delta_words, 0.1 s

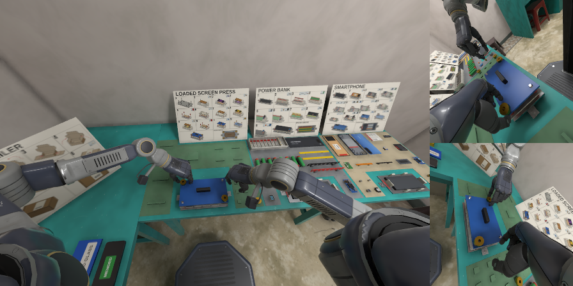R 81 547 244, 0 100 0, -77 0 63, 21, tips 14 21 124, 15 72 125, 7 43 74, -10 40 66, -21 39 60. L -137 592 286, 0 100 0, -99 0 10, 22, tips 15 -22 124, 15 -74 126, 6 -43 74, -10 -40 66, -21 -39 59. Base. Camera 667, 0 76 65, 100 0 0

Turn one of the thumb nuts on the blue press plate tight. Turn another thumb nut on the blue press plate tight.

R right 13 up 2 away 10 ccw 9 open 1t500500500i500500500m500500500r500500500l501500499 L down 1 ccw 13 tipright 1 close 10t500496500i500510500m500500500r500501500l499500500 B500500500
